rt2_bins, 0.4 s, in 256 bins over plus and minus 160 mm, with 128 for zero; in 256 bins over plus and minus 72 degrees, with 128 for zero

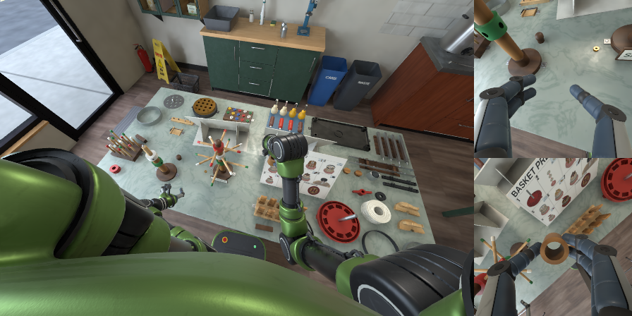R 465 -74 420, 18 -18 -97, -70 -71 0, 29, tips 0 -23 144, 12 22 146, -12 25 146. L 327 426 131, 71 23 -66, 7 -96 -26, 52, tips 0 35 145, 12 -34 147, -12 -34 146. Base. Camera 99 11 1009, 49 10 -87, 20 -98 0

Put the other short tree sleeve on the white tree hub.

0 128 128 128 128 128 128 225 128 128 128 128 128 128 128 128 128 128 128 128 128 128 128 150 128 128 128 128 128 128 128 128 128 127 210 128
